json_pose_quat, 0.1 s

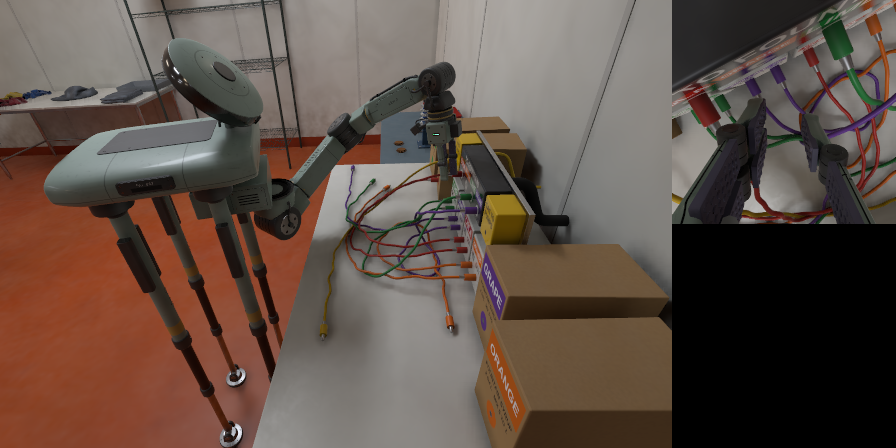R 718 -99 241, 15 -13 -98, -69 -73 -1, 28. Base. Camera 302 -917 682, 9 82 -56, 98 -16 -8
{"arm": {"position": [0.718, -0.099, 0.241], "rotation": [0.032, 0.925, -0.367, 0.093], "gripper": 0.028}, "base": [0.000, 0.000, 0.000]}

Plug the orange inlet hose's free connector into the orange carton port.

{"arm": {"position": [0.699, -0.154, 0.241], "rotation": [0.044, 0.889, -0.446, 0.090]}}
